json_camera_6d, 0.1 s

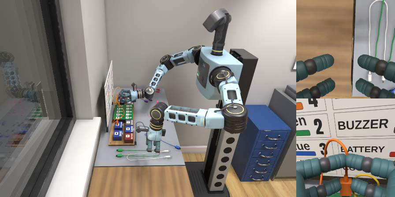R -207 -11 1480, -98 12 -18, -21 -42 88, 0, tips 19 -4 107, 19 6 107, -19 13 107, -19 -12 107. L 14 248 1047, -16 87 47, -6 -48 87, 27, tips 19 21 109, 19 -21 109, -19 -21 109, -19 21 109. Base. Camera 854, 4 -88 -48
{"right": {"position": [-0.207, -0.011, 1.480], "rotation": [-0.033, -0.901, -0.433, -0.211, -0.417, 0.884], "gripper": 0.000, "thumb": [0.019, -0.004, 0.107], "index": [0.019, 0.006, 0.107], "middle": [-0.019, 0.013, 0.107], "ring": [-0.019, -0.012, 0.107]}, "left": {"position": [0.014, 0.248, 1.047], "rotation": [-0.986, -0.110, -0.128, -0.059, -0.485, 0.873], "gripper": 0.027, "thumb": [0.019, 0.021, 0.109], "index": [0.019, -0.021, 0.109], "middle": [-0.019, -0.021, 0.109], "ring": [-0.019, 0.021, 0.109]}, "base": [0.000, 0.000, 0.000]}

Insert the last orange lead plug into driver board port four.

{"right": {"position": [-0.221, 0.018, 1.505], "rotation": [-0.002, -0.878, -0.479, -0.059, -0.478, 0.876], "gripper": 0.000, "thumb": [0.019, 0.006, 0.098], "index": [0.019, -0.010, 0.091], "middle": [-0.019, -0.004, 0.092], "ring": [-0.019, 0.005, 0.092]}, "left": {"position": [0.014, 0.248, 1.047], "rotation": [-0.986, -0.109, -0.128, -0.059, -0.485, 0.872], "gripper": 0.027, "thumb": [0.019, 0.021, 0.109], "index": [0.019, -0.021, 0.109], "middle": [-0.019, -0.021, 0.109], "ring": [-0.019, 0.022, 0.110]}, "base": [0.000, 0.000, 0.000]}
